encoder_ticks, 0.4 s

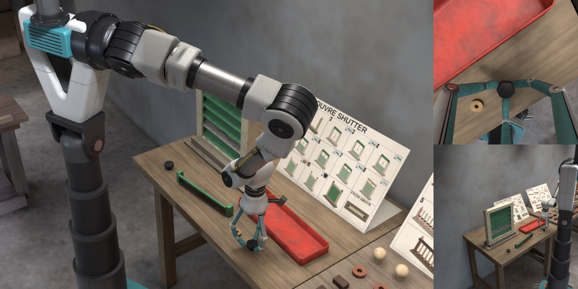R joints 42 82 -113 117 33 -38 -114, 220 -441 23, 0 0 -100, -100 0 0, 33, tips 0 -23 199, 20 12 199, -20 11 199. Torso joints 514. Base. Camera -870 -965 1206, 71 42 -56, 52 -86 0
2529,2984,760,3376,2420,1617,752,33,0,-23,199,20,12,199,-20,11,199,514,0,0,2048

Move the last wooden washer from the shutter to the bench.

2529,2984,760,3376,2420,1617,752,51,0,-32,199,27,16,199,-28,16,199,514,0,0,2048
